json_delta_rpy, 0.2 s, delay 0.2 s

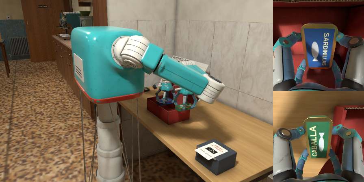R 400 -130 131, 1 1 -100, 69 73 1, 66, tips 0 -40 123, 38 0 123, 0 40 123, -39 0 123. L 418 85 79, -1 0 -100, -73 69 1, 80, tips 0 49 123, 44 0 123, 0 -45 123, -47 0 123. Base. Camera -308 -997 607, 41 85 -34, 90 -43 -1

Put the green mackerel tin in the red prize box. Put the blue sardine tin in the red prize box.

{"right": {"grip": 0.41, "ring": {"ring_x": 0.1, "ring_y": -1.0, "ring_z": 0.9}}, "left": {"position": {"x": -0.2, "y": -0.1, "z": -10.9}, "grip": 0.52}}
